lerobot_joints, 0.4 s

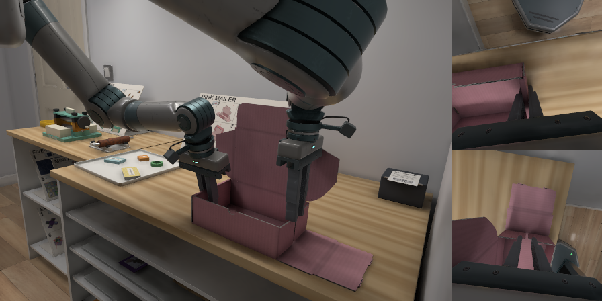R joints 51 47 -73 94 63 -79 -64, 577 -316 78, 1 0 -100, -94 -34 -1, 25. L joints 34 -2 -72 85 17 -98 91, 496 -102 19, 25 9 -96, -33 94 0, 9. Torso joints 906. Base. Camera 104 -730 375, 55 80 -26, 83 -56 4
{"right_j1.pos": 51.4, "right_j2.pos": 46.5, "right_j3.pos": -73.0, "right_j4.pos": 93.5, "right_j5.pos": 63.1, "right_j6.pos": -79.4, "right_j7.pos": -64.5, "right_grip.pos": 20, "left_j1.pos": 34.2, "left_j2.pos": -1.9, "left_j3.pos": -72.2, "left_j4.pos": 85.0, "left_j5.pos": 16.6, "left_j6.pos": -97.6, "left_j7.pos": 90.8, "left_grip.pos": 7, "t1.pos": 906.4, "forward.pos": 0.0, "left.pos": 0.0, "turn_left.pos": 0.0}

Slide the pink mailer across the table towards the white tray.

{"right_j1.pos": 53.3, "right_j2.pos": 45.4, "right_j3.pos": -71.1, "right_j4.pos": 94.9, "right_j5.pos": 64.3, "right_j6.pos": -83.8, "right_j7.pos": -55.2, "right_grip.pos": 17, "left_j1.pos": 33.9, "left_j2.pos": 2.1, "left_j3.pos": -70.9, "left_j4.pos": 89.1, "left_j5.pos": 17.6, "left_j6.pos": -98.2, "left_j7.pos": 89.8, "left_grip.pos": 5, "t1.pos": 905.2, "forward.pos": 0.1, "left.pos": -0.1, "turn_left.pos": 0.0}
